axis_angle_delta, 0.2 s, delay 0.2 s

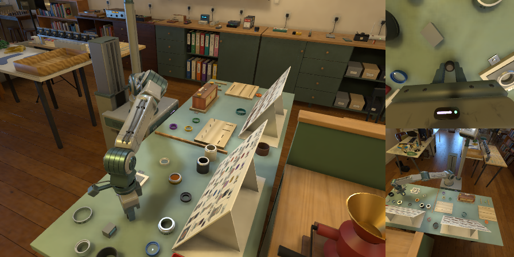R 409 -586 17, 0 0 -100, -81 59 0, 23. Base. Camera 796 -965 680, -34 77 -54, 91 42 2

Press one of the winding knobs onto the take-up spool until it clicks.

position: -0.2 3.9 5.4; rotation: -0.03 -0.03 1.00 1.8; gripper: 0.0
base: 0.0 0.0 0.0
